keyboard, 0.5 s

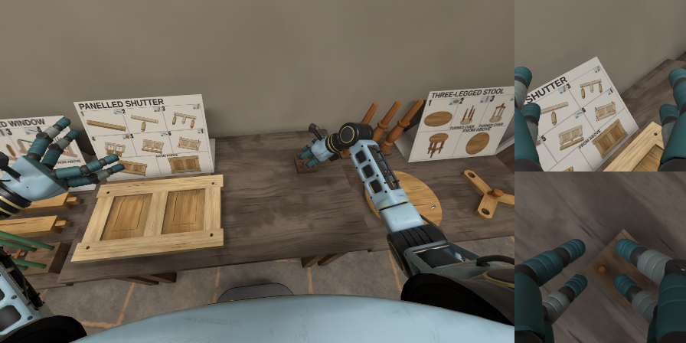R 180 579 464, -41 84 34, 63 0 78, 25, tips 19 -20 131, 19 21 131, -19 21 131, -19 -20 131. L -352 316 279, 52 7 85, 82 25 -52, 112, tips 19 66 131, 19 -66 131, -19 -66 131, -19 66 131. Base. Camera 677, 0 83 56, 100 0 0

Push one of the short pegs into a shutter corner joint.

R> a7 f30 w8 e1
